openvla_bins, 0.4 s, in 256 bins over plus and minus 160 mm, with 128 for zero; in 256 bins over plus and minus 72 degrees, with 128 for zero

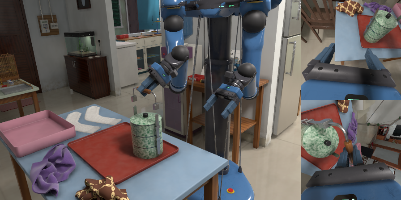R -33 -37 1049, -71 70 -4, -53 -58 -62, 17. L 270 44 1045, -64 75 -16, -50 -26 83, 94. Base. Camera 598, -6 -94 -33

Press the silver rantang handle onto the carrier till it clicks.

129 140 133 128 128 128 0 128 128 128 128 128 128 255 128 128 128
